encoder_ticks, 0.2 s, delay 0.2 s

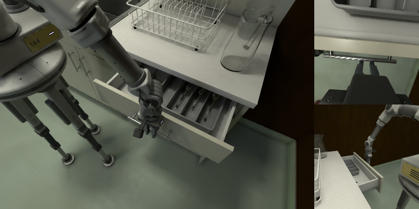R joints 3 70 16 85 -32 30 -59, 547 71 34, 0 -1 -100, 100 0 0, 18. Torso joints 414. Camera 691 -163 618, -27 51 -82, 87 50 3
2084,2840,2231,3013,1682,2394,1378,18,414

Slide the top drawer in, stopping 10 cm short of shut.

1956,2868,2241,2937,1710,2439,1464,18,414
